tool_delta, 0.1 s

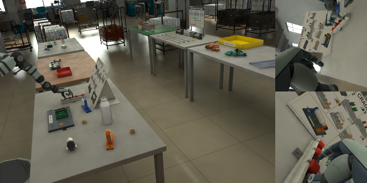R -627 755 1751, 29 95 11, 89 -31 34, 23, tips 12 14 105, 13 64 106, 5 37 62, -8 34 55. L -954 621 1980, 39 88 27, -89 28 37, 30, tips 13 -10 105, 13 -68 105, 5 -36 62, -8 -34 55. Base. Camera 794, -4 40 92, 100 10 0

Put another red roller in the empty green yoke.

R500497509500500500499t500500500i500500500m500500499r500500499 L500500500500500500501t500500500i500500500m500499499r500500500 B500500500
